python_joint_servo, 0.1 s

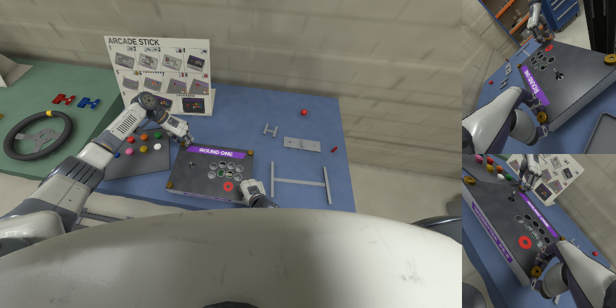R joints -20 24 -47 132 -24 -73 44, 272 -68 78, 0 0 -100, 99 17 0, 22, tips 15 29 124, 24 66 125, 6 66 125, -10 40 58, -22 40 53. L joints 41 31 -46 66 85 -84 -91, 533 196 78, 0 1 -100, 31 95 1, 24, tips 16 -27 124, 24 -67 125, 6 -66 125, -10 -40 59, -22 -40 53. Torso joints 775. Base. Head -3 62. Camera 114 -3 727, 47 -2 -88, -5 -100 0
right.servo_j([-0.343, 0.422, -0.829, 2.296, -0.424, -1.282, 0.761])
right.gripper.move(0.022)
right.move_thumb(0.015, 0.029, 0.124)
right.move_index(0.024, 0.066, 0.125)
right.move_middle(0.006, 0.066, 0.125)
right.move_ring(-0.010, 0.040, 0.058)
right.move_little(-0.022, 0.040, 0.053)
left.servo_j([0.718, 0.536, -0.797, 1.145, 1.481, -1.468, -1.591])
left.gripper.move(0.024)
left.move_thumb(0.016, -0.027, 0.124)
left.move_index(0.024, -0.067, 0.125)
left.move_middle(0.006, -0.066, 0.125)
left.move_ring(-0.010, -0.040, 0.059)
left.move_little(-0.022, -0.040, 0.053)
torso.move(0.775)
base.move(0.000, 0.000, 0.000)
head.move(-0.050, 1.080)

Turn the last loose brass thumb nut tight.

right.servo_j([-0.143, 0.671, -0.907, 2.315, 0.003, -1.086, 0.452])
right.move_thumb(0.015, 0.028, 0.124)
right.move_ring(-0.010, 0.041, 0.058)
right.move_little(-0.022, 0.041, 0.053)
left.servo_j([0.549, 0.638, -0.703, 1.395, 1.370, -1.175, -1.077])
left.move_index(0.024, -0.066, 0.125)
left.move_middle(0.006, -0.065, 0.125)
left.move_little(-0.021, -0.040, 0.052)
